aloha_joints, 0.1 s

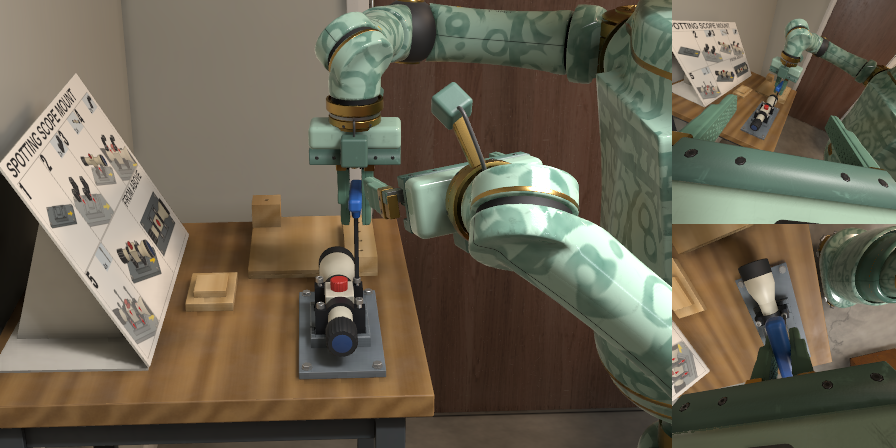R joints 99 24 -83 101 -129 121 130, 455 -71 154, 0 -2 -100, -100 7 0, 15. L joints 20 63 18 113 -68 90 -67, 396 285 327, 19 -96 -18, -97 -21 10, 110. Torso joints 318. Base. Camera 510 1241 666, -2 -93 -37, -100 3 -1
[0.354, 1.104, 0.317, 1.977, -1.191, 1.567, -1.166, 1.00, 1.725, 0.415, -1.453, 1.767, -2.255, 2.115, 2.274, 0.13, 0.318, 0.000, 0.000, 0.000]

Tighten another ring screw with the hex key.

[0.355, 1.104, 0.316, 1.977, -1.191, 1.567, -1.166, 1.00, 1.675, 0.410, -1.392, 1.765, -2.331, 2.186, 2.688, 0.00, 0.319, 0.000, 0.000, 0.000]
